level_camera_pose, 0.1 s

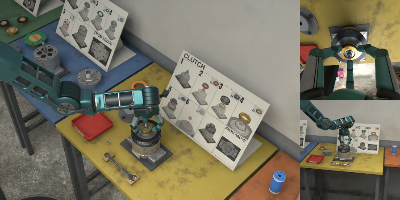R -13 1214 1026, 0 100 0, 16 0 -99, 47, tips 0 -32 152, 27 15 152, -28 16 152. Camera 2177, 0 72 69, 100 0 0
R497804507500600500516500401047t500500500i500500500m500500500

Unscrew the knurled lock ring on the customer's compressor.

R497804507500600500468500405047t500501500m501500500
